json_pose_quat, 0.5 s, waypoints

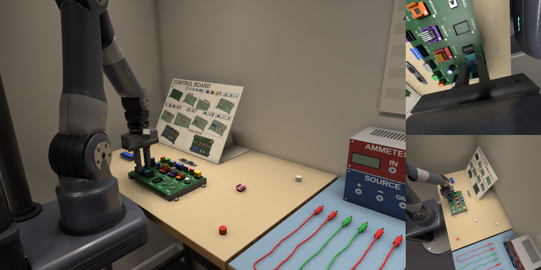R 299 133 901, 0 0 -100, -100 1 0, 21. Base. Camera -193 -690 1315, 65 69 -32, 72 -69 -4
{"arm": {"position": [0.299, 0.133, 0.901], "rotation": [0.000, -0.705, 0.709, 0.000], "gripper": 0.021}, "base": [0.000, 0.000, 0.000]}

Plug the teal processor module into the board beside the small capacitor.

{"arm": {"position": [0.299, 0.133, 0.893], "rotation": [0.000, -0.708, 0.706, -0.001], "gripper": 0.000}}
